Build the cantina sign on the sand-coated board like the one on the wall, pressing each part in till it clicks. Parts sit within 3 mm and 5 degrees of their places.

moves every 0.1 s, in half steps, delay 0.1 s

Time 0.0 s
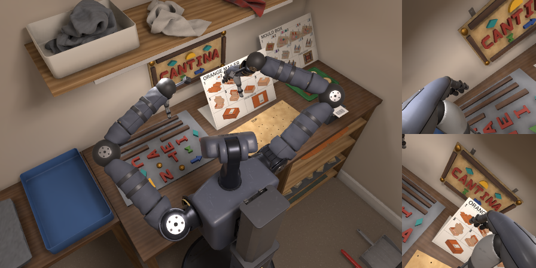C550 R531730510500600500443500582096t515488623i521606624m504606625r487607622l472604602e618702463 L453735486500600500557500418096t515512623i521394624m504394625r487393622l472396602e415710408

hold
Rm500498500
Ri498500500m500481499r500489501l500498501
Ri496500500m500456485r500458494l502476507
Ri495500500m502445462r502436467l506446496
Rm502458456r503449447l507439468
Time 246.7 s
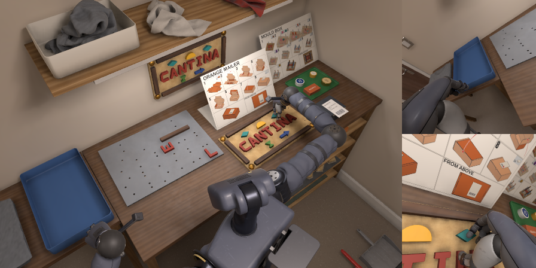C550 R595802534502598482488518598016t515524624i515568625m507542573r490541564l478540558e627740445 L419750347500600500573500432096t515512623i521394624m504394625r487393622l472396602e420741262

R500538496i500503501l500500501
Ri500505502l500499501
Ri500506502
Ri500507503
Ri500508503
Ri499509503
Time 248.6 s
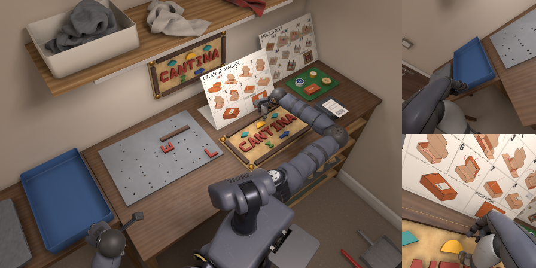C550 R570792524503599490468510594017t515525624i515569625m507543574r490541566l478539560e628740443 L419750348500600500573500432096t515512623i521394624m504394625r487393622l472396602e420741262

R395500462506484503500
R393500466504486502500
R393498470504488502500
R392498472504488502500
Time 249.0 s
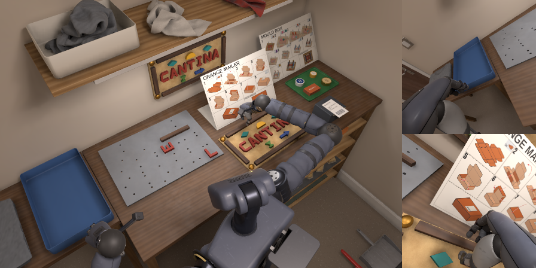C550 R547792516502600495457505590017t515525624i515569625m507543574r490541566l478539560e623743450 L419750347500600500573500432096t515512623i521394624m504394625r487393622l472396602e420741262

R392498474504490502500
R390498476504492502500
R390498480504494502500e423536556
R391498484
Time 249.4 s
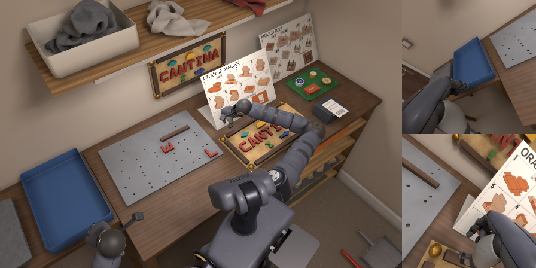C550 R524792510501600498450502587017t515525624i515569625m507543574r490541566l478539560e611751461 L419750347500600500573500432096t515512623i521394624m504394625r487393622l472396602e420741262

R391498488502496500500
R388502492
R388502498502498500500
R389502502502498502500
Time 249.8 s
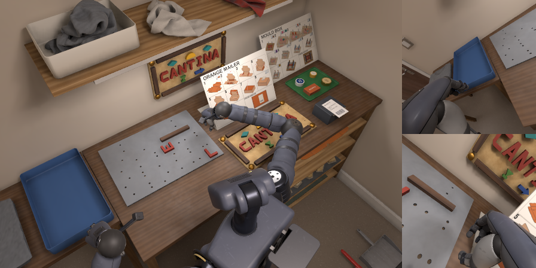C550 R500791508501600499448501585017t515525624i515569625m507543574r490541566l478539560e591759472 L419750347500600500573500432096t515512623i521394624m504394625r487393622l472396602e420741262

R391502504
R390506508e392510512
R390510512e391502506
R402518515
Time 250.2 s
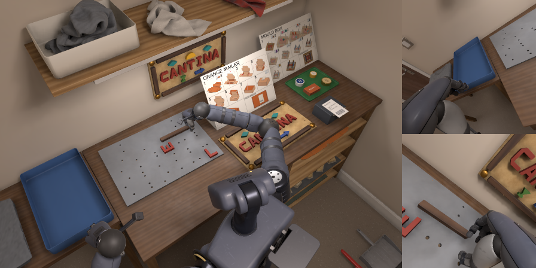C550 R476792509500600500447500585017t515525624i515569625m507543574r490541566l478539560e567763476 L419750347500600500573500432096t515512623i521394624m504394625r487393622l472396602e420741262

R430530512502498500500
R461534508
R485522504
hold
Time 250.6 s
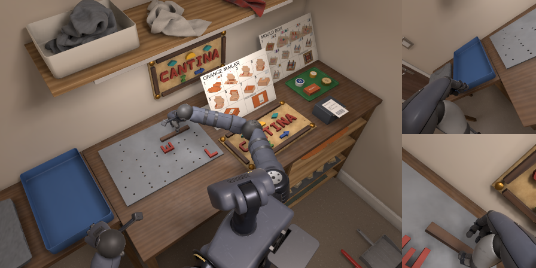C550 R460798512501600500446500584017t515525624i515569625m507543574r490541566l478539560e551764476 L419750347500600500573500432096t515512623i521394624m504394625r487393622l472396602e420741262

hold
R502510498
R502520498498502502500
R502526500
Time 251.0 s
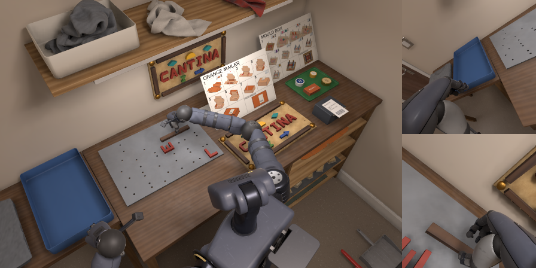C550 R459799512500600500446500584017t515525624i515569625m507543574r490541566l478539560e551765476 L419750347500600500573500432096t515512623i521394624m504394625r487393622l472396602e420741262

R502526500500500500500
R500522500
R500512500
R500506500
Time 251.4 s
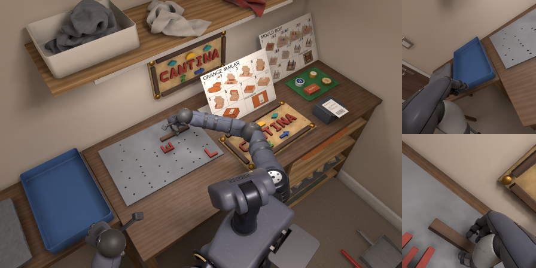C550 R459804512500600500446500584017t515525624i515569625m507543574r490541566l478539560e552767475 L419750348500600500573500432096t515512623i521394624m504394625r487393622l472396602e420741262

hold
hold
hold
Rt500505500i500495500
hold
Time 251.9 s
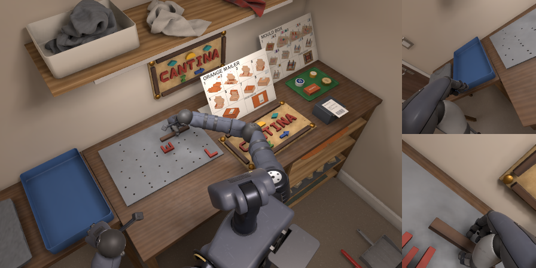C550 R459805512500600500446500584016t515525624i515569625m507543574r490541566l478539560e552768475 L419750347500600500573500432096t515512623i521394624m504394625r487393622l472396602e420741262

Ri500495500
Rt500504500i500495500
Rt500504500i501495500
Rt500502499i500496499
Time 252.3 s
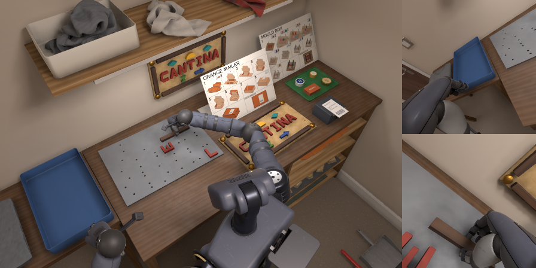C550 R459805512500600500446500584009t515529625i515564626m507543574r490541566l478539560e552768475 L419750347500600500573500432096t515512623i521394624m504394625r487393622l472396602e420741262

Rt501510497i502490496m500500498r500500498l500501498
Rt502517494i503483493m500500497r500500497l501500497
R500496500t502520493i503482493m500500497l501501497
R500486498m500500497r500500497l501501497
R504472498m500500497r500500497
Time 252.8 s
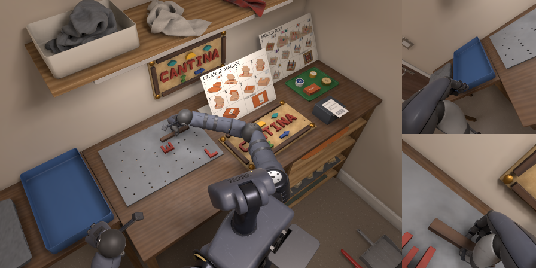C550 R459805512500600500446500584007t516531624i516562625m507544571r490540563l479539557e552768475 L419750348500600500573500432096t515512623i521394624m504394625r487393622l472396602e420741262

R510456497500502500500m500500497l500500498
R533450494500506500500m500500497r500500497l500500498
R568454487500510500500
R595468482500514500500m500500497r500501497l500501498e586482505
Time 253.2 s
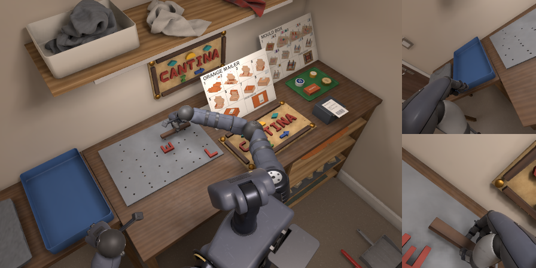C550 R462797511500600500448500585007t516531624i515562625m507544568r490540560l479540554e554765476 L419750347500600500573500432096t515512623i521394624m504394625r487393622l472396602e420741262

R607484482498516500500
R610494484498518500500m500500497l500501498
R612498488498520500500m500501498r499501498
R611496494500522500500
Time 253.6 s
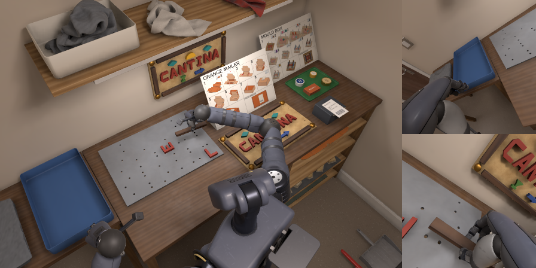C550 R484792507499600500458500591007t516531624i515562625m507544565r490541557l478541552e574762476 L419750348500600500573500432096t515512623i521394624m504394625r487393622l472396602e420741262

R613496498498524498500
R612496504498528498500
R610496510498530500500
R609496518498532500500
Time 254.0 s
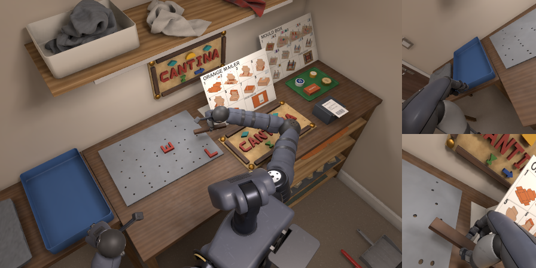C550 R508792507499600500476500597007t516531624i515562625m507545563r490542556l478541551e594758471 L419750347500600500573500432096t515512623i521394624m504394625r487393622l472396602e420741262

R608496524500534500500
R605496532500534498500
R605496538498536498500
R602498539498536500500
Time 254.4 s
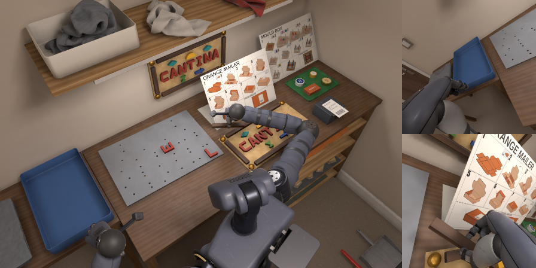C550 R532791511499600500500500600007t516531624i515562625m507545563r490542556l478541551e609752462 L419750347500600500573500432096t515512623i521394624m504394625r487393622l472396602e420741262

R602498541500536500500
R602498543500536498500
R602500543500536500500
R602502543500534500500
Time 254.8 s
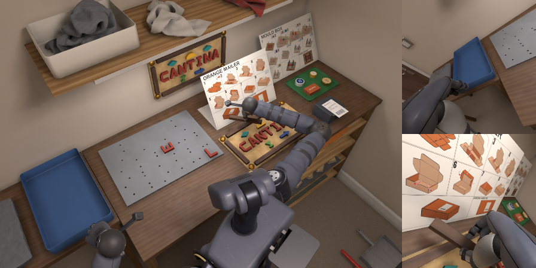C550 R554790520499600499527501596007t516531624i515562625m507545563r490542556l478541551e618747455 L419750347500600500573500432096t515512623i521394624m504394625r487393622l472396602e420741262

R602502541500532498500e520492480
R602502539500532498500
R605502538500530500500
R605504536500528500500
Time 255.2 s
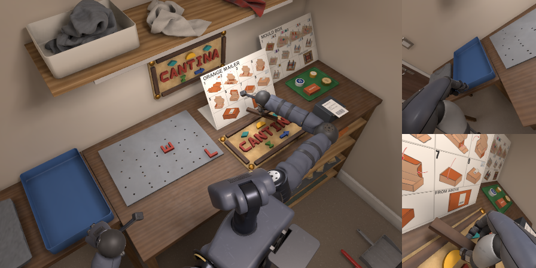C550 R576791529499600499550501586007t516531624i515562625m507545563r490542556l478541551e622744451 L419750347500600500573500432096t515512623i521394624m504394625r487393622l472396602e420741262

R605502534500528498500
R605504530500528498500
R606506528500528500500
R606508526502526500500
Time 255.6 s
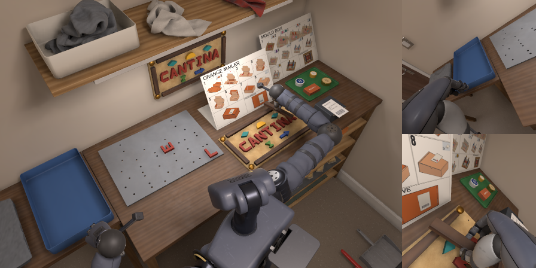C550 R599792537499600499567501574007t516531624i515562625m507545563r490542556l478541551e624742448 L419750347500600500573500432096t515512623i521394624m504394625r487393622l472396602e420741262

R606512524502524498500
R588520520500520498500
R559532513500512500500
R529532507500506500500
